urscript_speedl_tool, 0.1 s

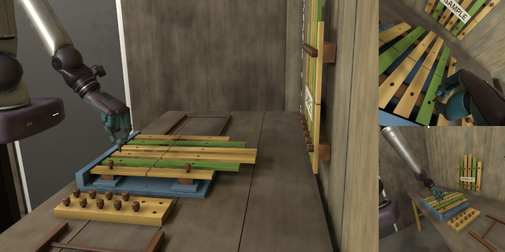R -202 259 879, 0 100 0, 94 0 -33, 7, tips 15 35 124, 24 58 125, 7 56 126, -10 43 56, -22 42 51. Base. Camera 362, -1 26 97, 100 5 0

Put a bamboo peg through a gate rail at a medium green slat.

speedl(in_tool([0.001, -0.004, 0.010, 0.00, 0.00, 0.00]), a=5)
rq_move(255)
set_thumb([0.000, 0.000, 0.000])
set_index([0.000, 0.000, 0.000])
set_middle([0.000, 0.000, 0.000])
set_ring([0.000, 0.000, 0.000])
set_little([0.000, 0.000, 0.000])
set_base([0.000, 0.000, 0.00])
